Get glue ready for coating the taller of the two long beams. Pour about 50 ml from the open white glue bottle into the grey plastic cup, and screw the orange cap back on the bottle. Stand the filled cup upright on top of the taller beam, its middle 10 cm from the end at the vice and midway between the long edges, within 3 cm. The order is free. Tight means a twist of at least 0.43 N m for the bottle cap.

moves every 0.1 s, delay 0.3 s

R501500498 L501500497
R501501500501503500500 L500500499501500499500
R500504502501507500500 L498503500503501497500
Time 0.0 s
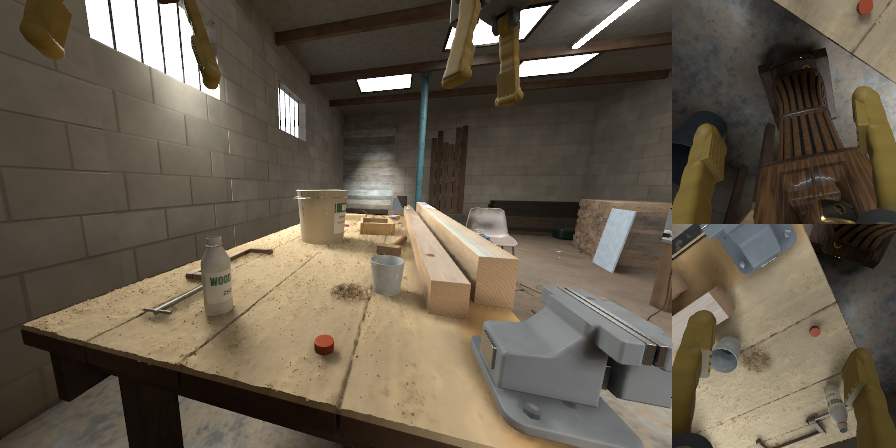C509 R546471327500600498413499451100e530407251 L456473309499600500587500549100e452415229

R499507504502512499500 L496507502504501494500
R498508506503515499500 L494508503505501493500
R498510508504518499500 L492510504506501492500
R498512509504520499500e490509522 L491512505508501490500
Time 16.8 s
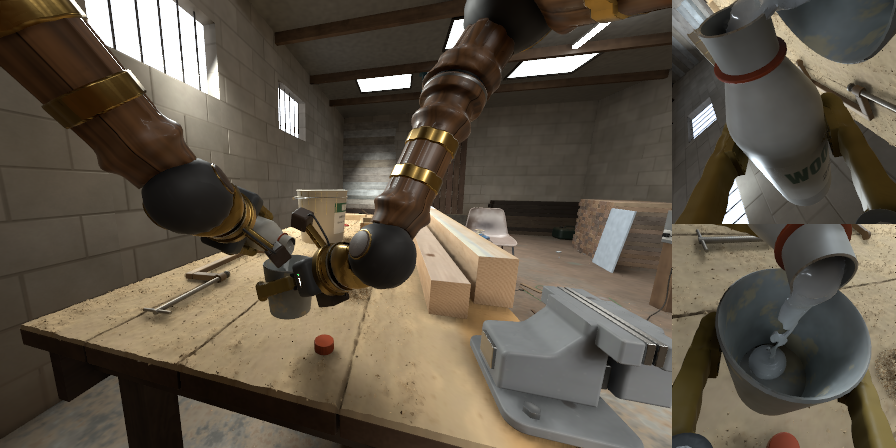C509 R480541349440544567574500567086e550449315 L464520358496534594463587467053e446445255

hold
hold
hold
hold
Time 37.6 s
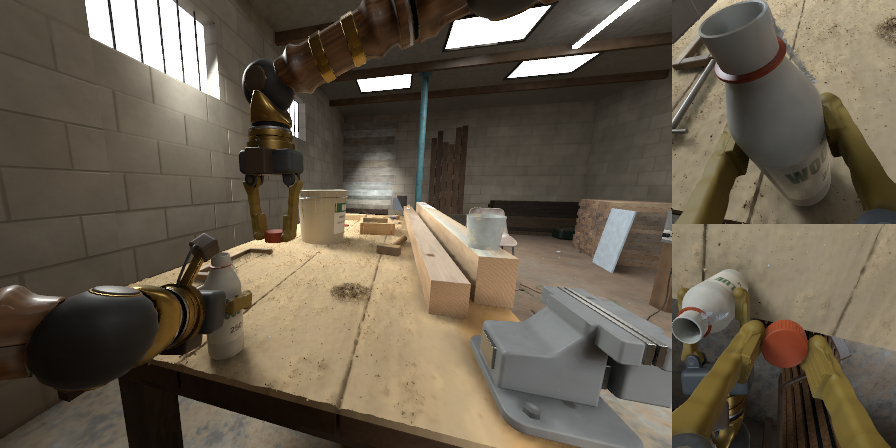C509 R475519342501600499597499475032e546442310 L455546345500534594600500500052e404498243

R470503498501486500500
R471502498500487500500
R475503498500489500500
R480502497500491501500
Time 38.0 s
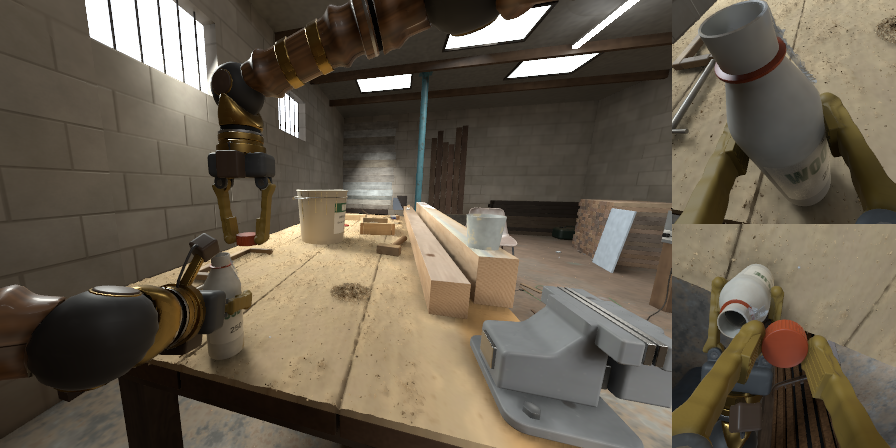C509 R464520341500600499600500491032e535446310 L455546345500534594600500500052e404498243

R488501497501494501500
hold
hold
hold
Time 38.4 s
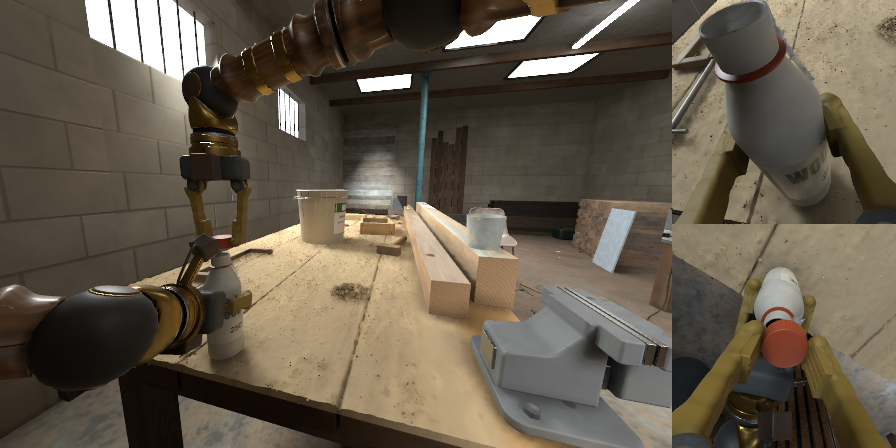C509 R455521342500600499600500505032e525451308 L455546345500534594600500499052e405498243

hold
hold
hold
R503500499
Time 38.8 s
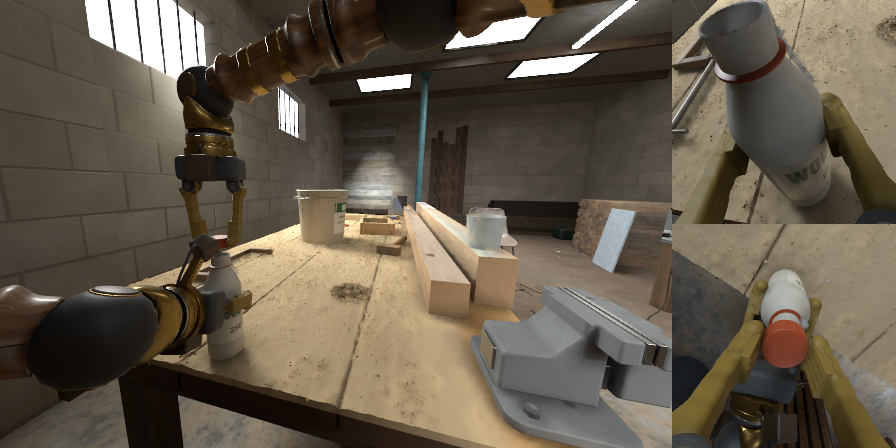C509 R454521341500600500600500506032e524451307 L455546345500534594600500499052e404498243

hold
hold
hold
hold
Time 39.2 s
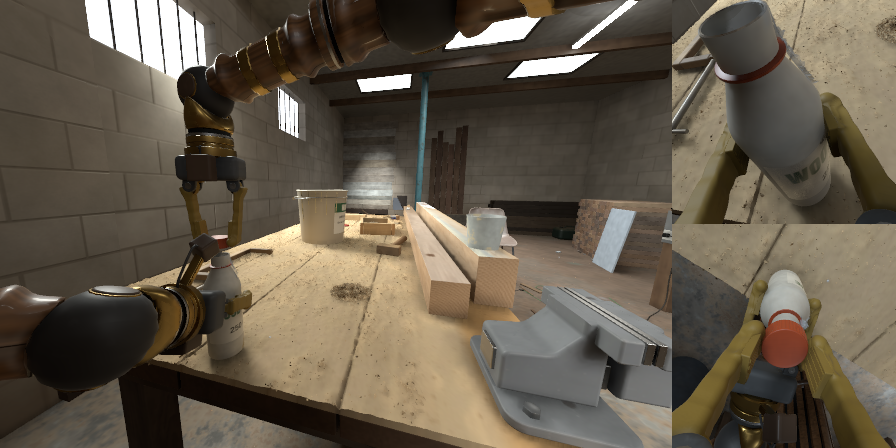C509 R454521342500600500600500506032e524451307 L455546345500534594600500499052e404498243

R503503496
R504506494
R504509494e489522504
R503509496
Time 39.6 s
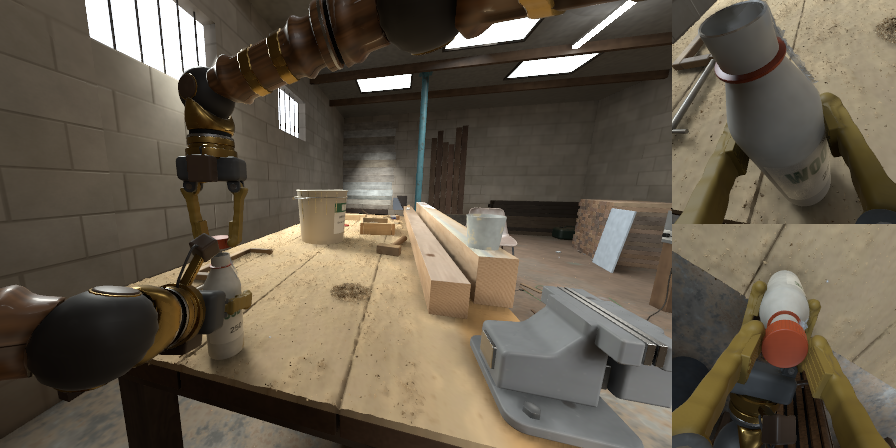C509 R454521342500600500600500506032e524452307 L455546345500534594600500499052e404498243

R502509497
R502508498500500500500
R502507497
R502505497
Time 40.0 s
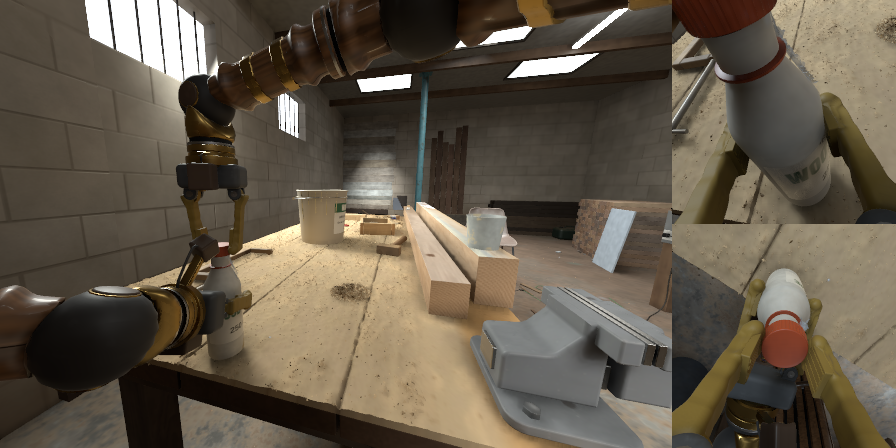C509 R455524341500600500600500506032e525453309 L455546345500534594600500499052e404498243

R502503498
hold
R502502498
hold
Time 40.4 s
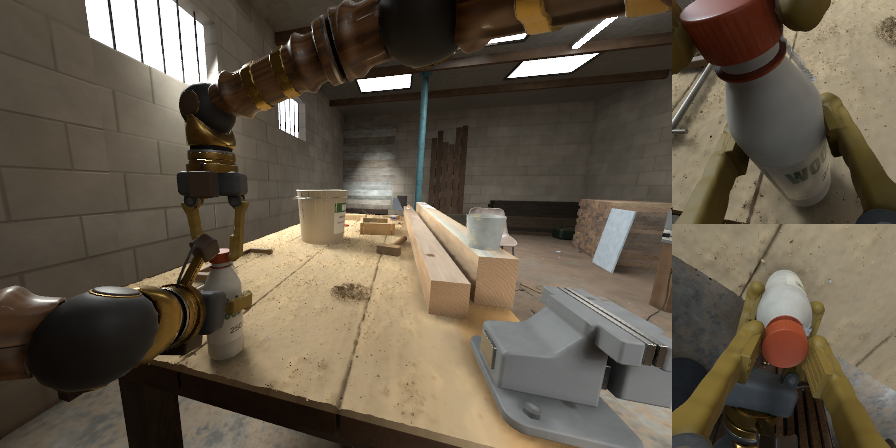C509 R455527341500600500600500506032e525454309 L455546345501534594600500499052e404498243

hold
hold
R502502498500523500500
R502502498500546500500
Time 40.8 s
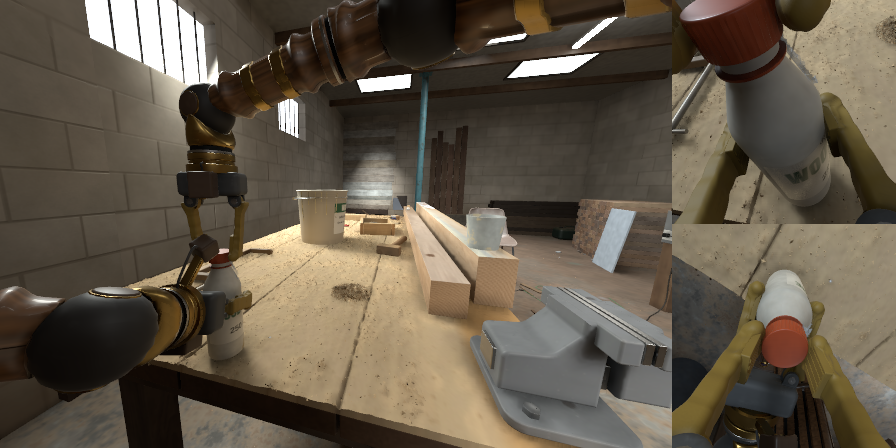C509 R455527341500600500600500506032e525454309 L455546345501534594600500499052e404498243

R502502498501564500500
R502502498501568500500
R502502498501570499500
R503501498500570499500e483514495
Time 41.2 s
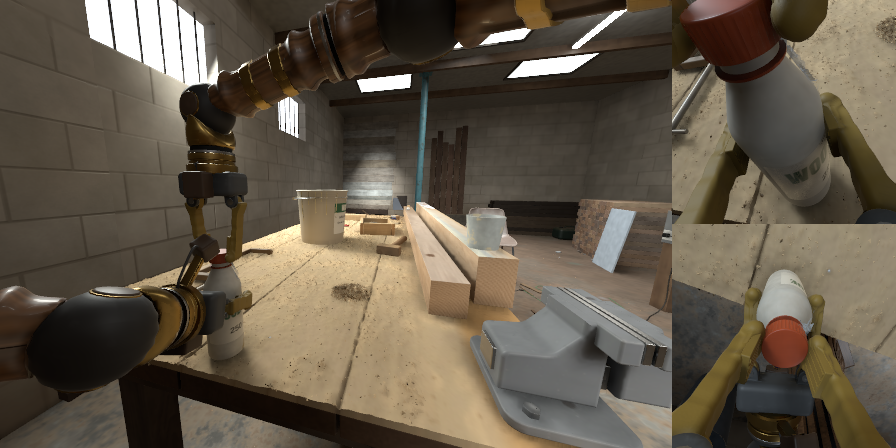C509 R454527341500600499597500475032e524453309 L455546345501534594600500499052e405498243

R503501497500570499500
R503501497501570500500
R503501497501570499500
R503501496500570499500
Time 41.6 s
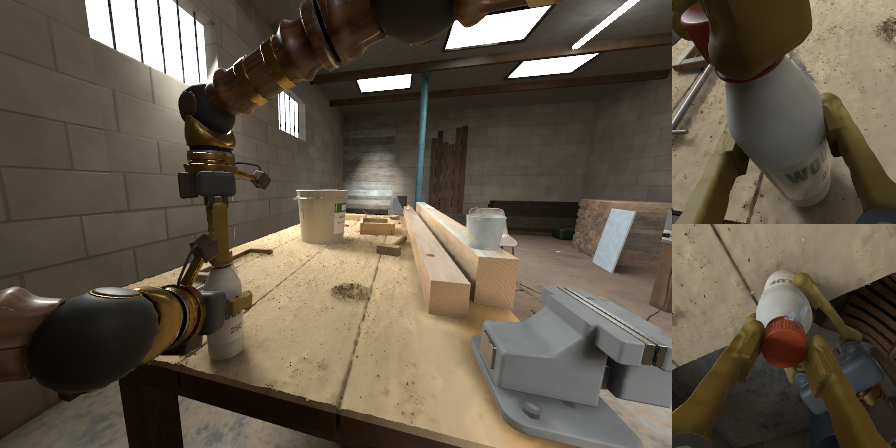C509 R454527341500600500547500412032e522450306 L455546345501534594600500499052e405498243

R503501497500570499500
R503501496500569499500e483515495
R503501496500569499500e484516496
R503500496500570499500
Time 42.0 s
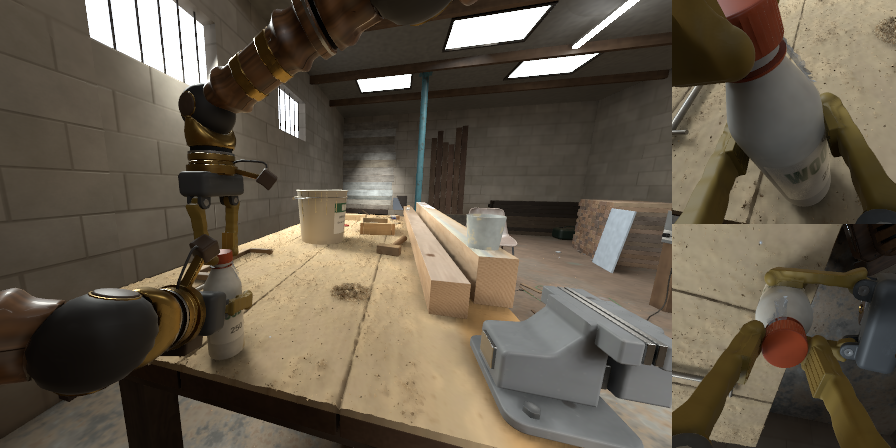C509 R454527341500600500466500406032e520448303 L455546345501533594600500499052e405499243

R503500496500570500500
R502500495500570499500
R502500495500570499500
R502500495500570499500
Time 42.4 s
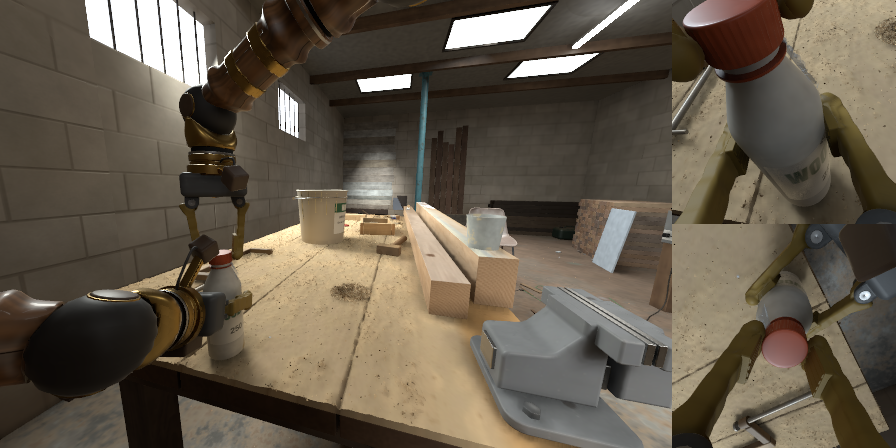C509 R454527341500600500408500462032e518446300 L455546344501533594600500499052e404499243

R502500495500569499500
R502500495500569499500e484520498
R501499495500569499500
R501499495500570499500
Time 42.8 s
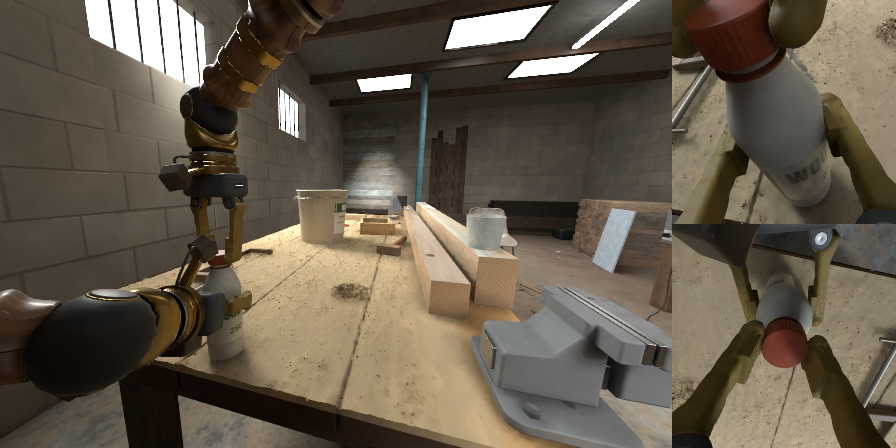C509 R455527341500600500410500543032e514444296 L455546344501533594600499499052e404499242

R501499495500570500500
R501499495500566500500
R501499496500548500500
R501499496500527500500
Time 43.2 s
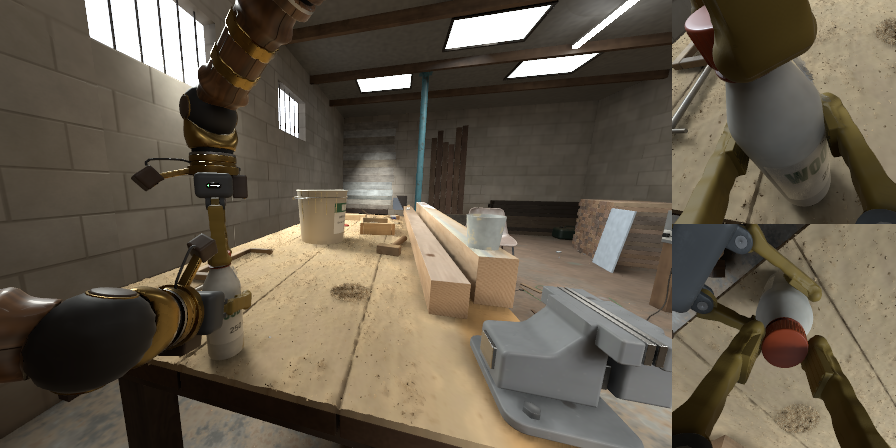C509 R455527341500600500470500595032e511443292 L455546345501534594600499499052e404499242

hold
hold
hold
hold
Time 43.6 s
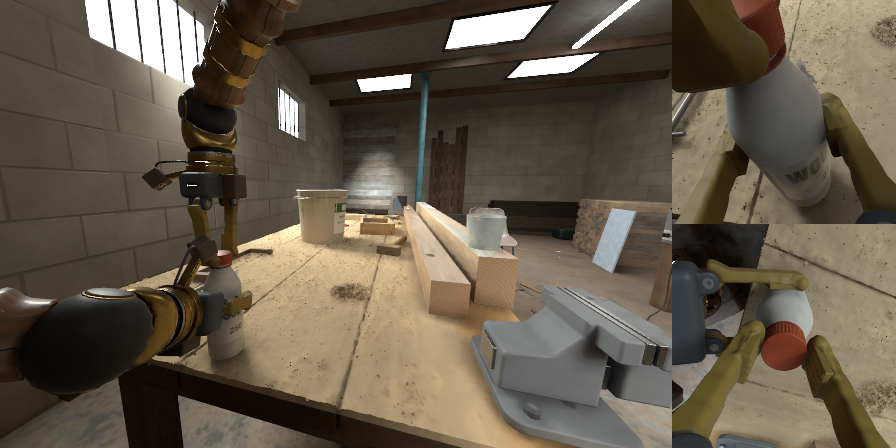C509 R454527341500600500518500598032e507443289 L455546345503533594600500497052e404498242

hold
hold
R503499496500503500538 L500500500499497500540
L500500500499497500540
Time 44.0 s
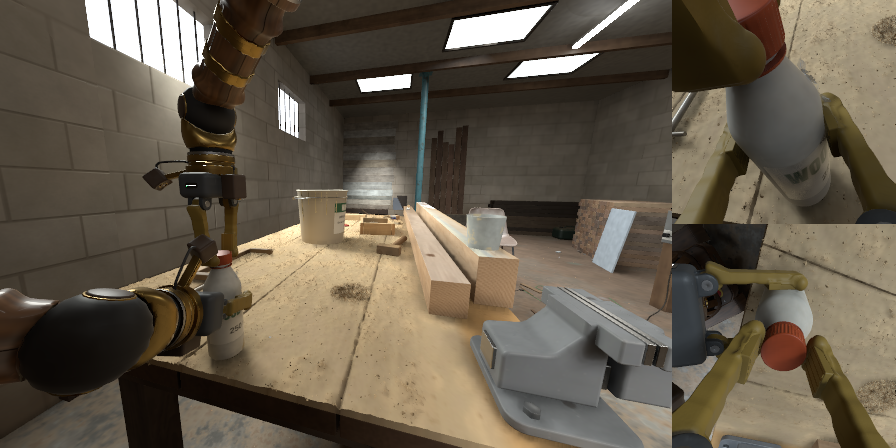C509 R454527341500600500519500598032e507443289 L455546344502533594600500497052e404498242

L501500499499498500540
R502499498 L501500498500499500527
L501499498500500500500
hold
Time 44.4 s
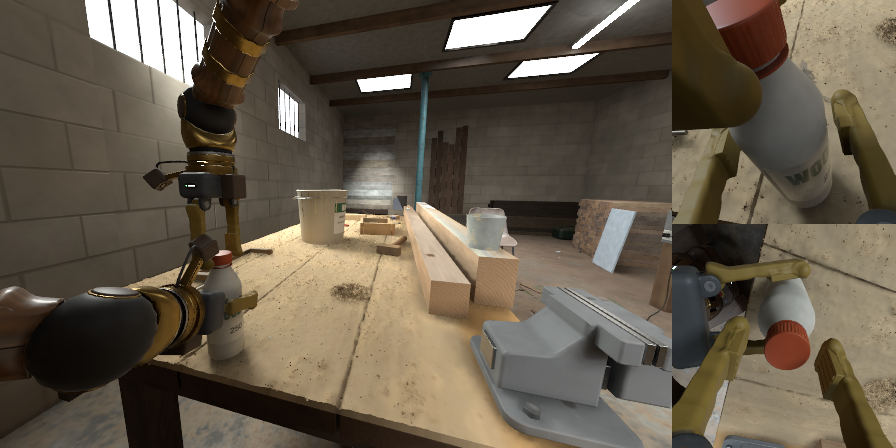C509 R455527341500600500521500598065e507442288 L455546345501534594600500499082e404498243

R502494497 L501499495
R502484497 L501498487
R504470497 L501495476e492503492
R508456497 L501492465e486502486
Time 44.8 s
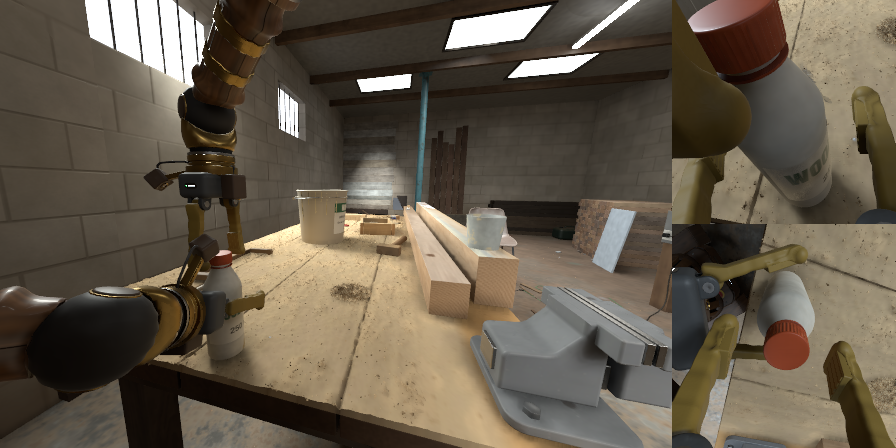C509 R455527341500600500522500598070e507442288 L455546345501534594600500499100e405498243

R519452495 L500489457e482500482
R537459492 L501485452e481495481
R552472490 L501482451e481493480
R558483489 L502479453e483492481
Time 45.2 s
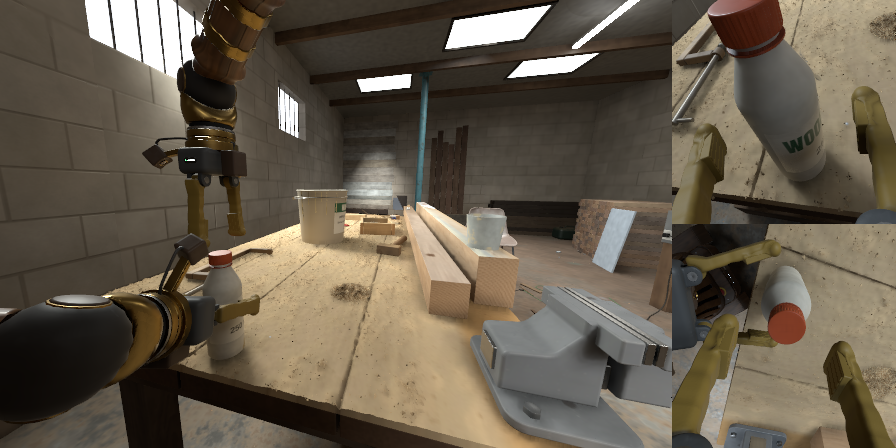C509 R456517341500600500522500598070e509439287 L455545336501534594600500499100e401498240

R554489490 L501480460
R542493492e521492508 L501484469
R529495494 L501490479
hold
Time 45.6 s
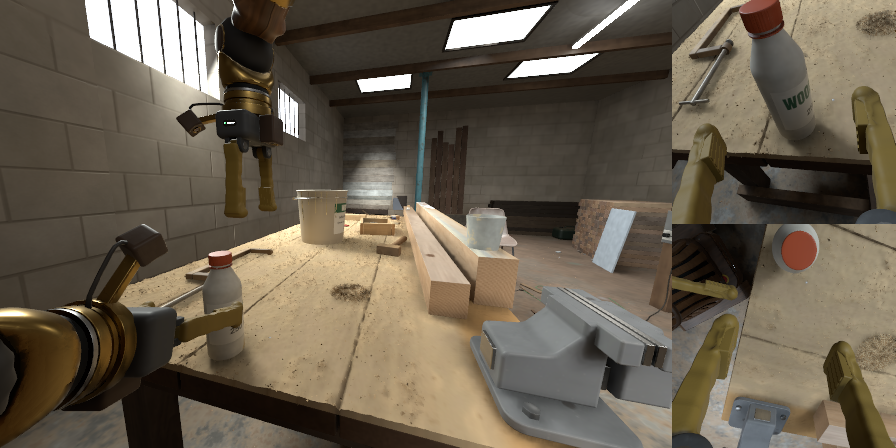C509 R472508338500600500522500598070e519424282 L454539320501534594600500499100e394496232

L501498495
hold
hold
L501499499
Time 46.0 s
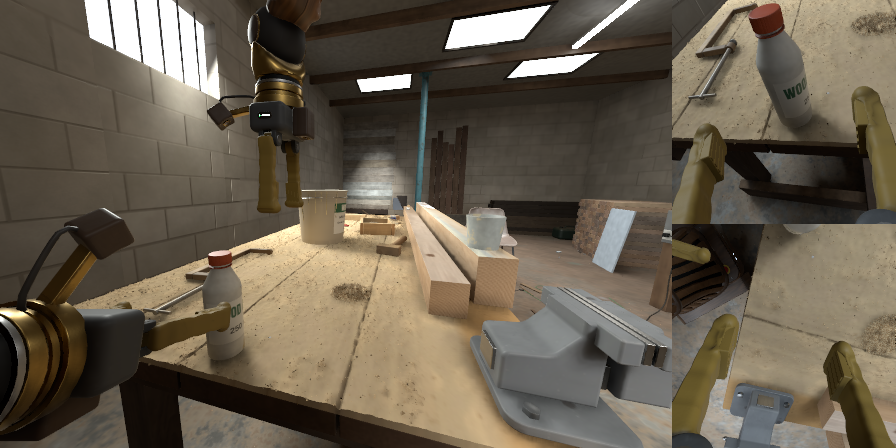C509 R481506336500600500522500598070e528418279 L455535314501534594600500499100e391494229

hold
hold
hold
R501499497
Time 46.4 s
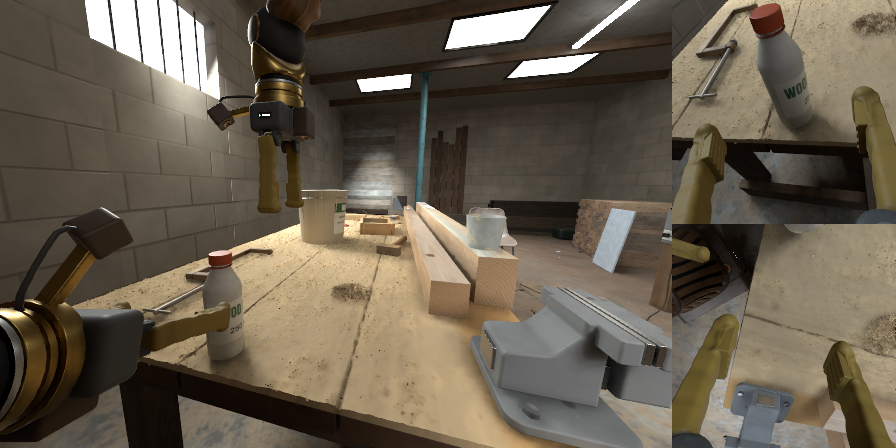C509 R481506336500600500522500598070e528418279 L454535313501534594600500499100e391494229

hold
hold
hold
hold
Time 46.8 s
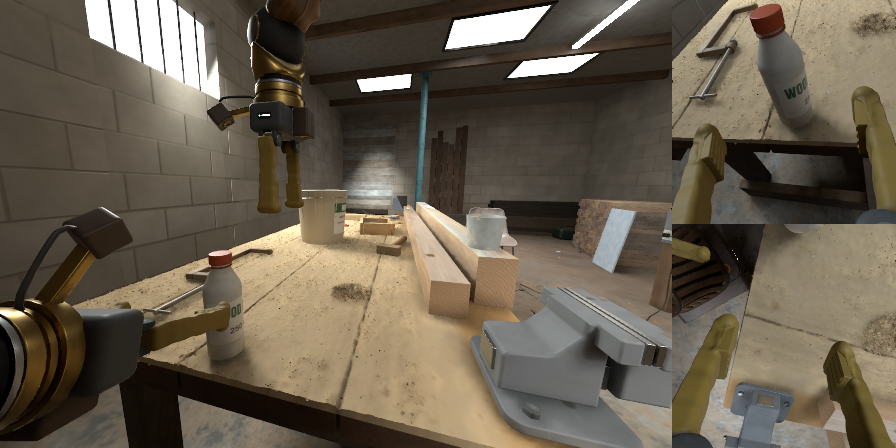C509 R481506336500600500522500598070e528418279 L454535314501534594600500499100e391494229

hold
hold
hold
hold
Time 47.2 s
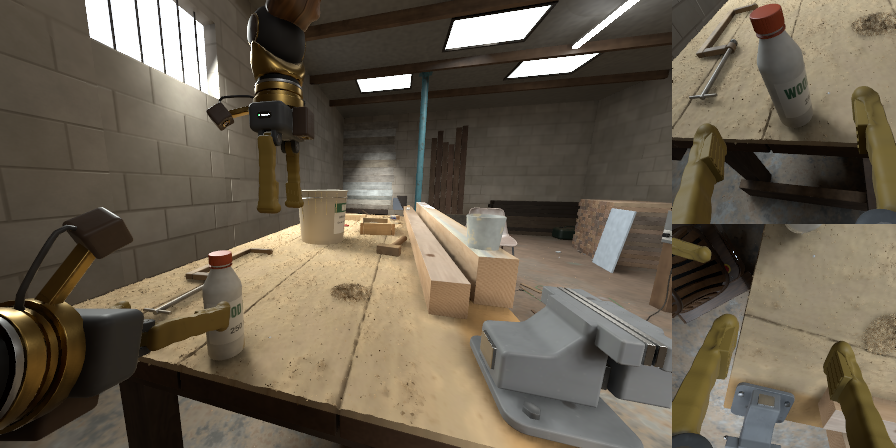C509 R481506336500600500522500598070e528418279 L454535314501534594600500499100e391494229

hold
hold
hold
hold
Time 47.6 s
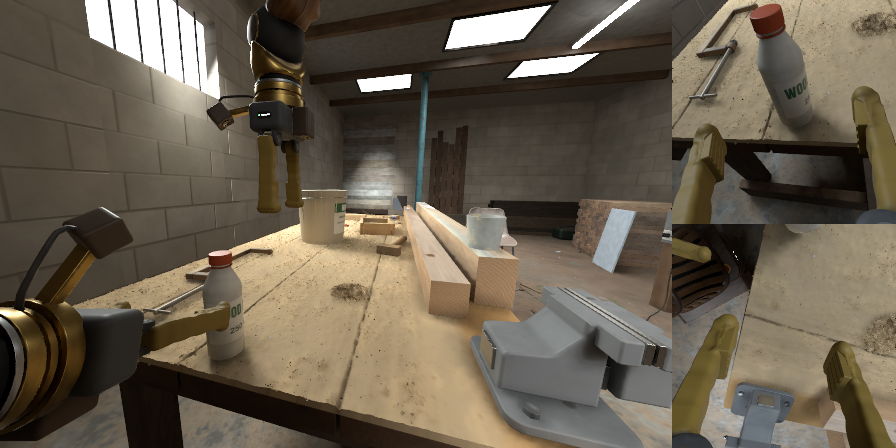C509 R481506336500600500522500598070e528418279 L454535314501534594600500499100e391494229

hold
hold
hold
hold
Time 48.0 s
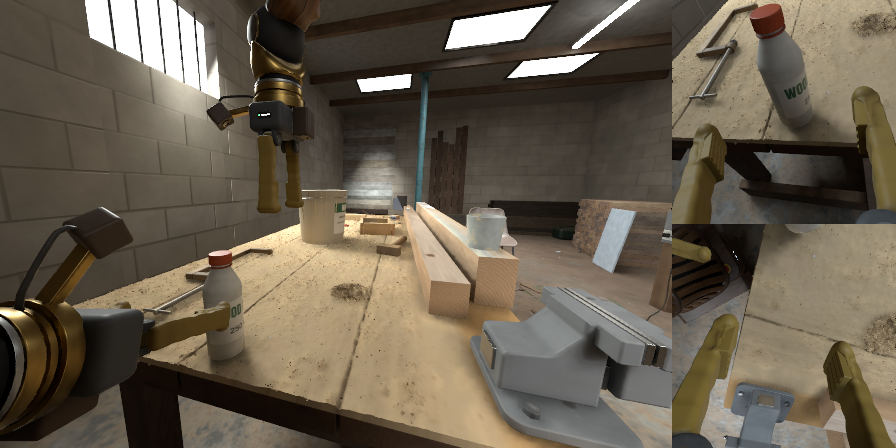C509 R481506336500600500522500598070e528418279 L454535314501534594600500499100e391494229

hold
hold
hold
hold
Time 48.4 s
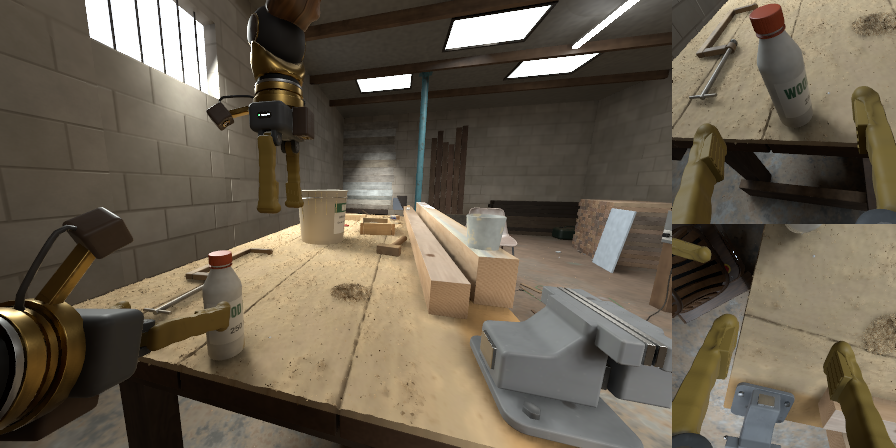C509 R481506336500600500522500598070e528418279 L454535314501534594600500499100e391494229

done
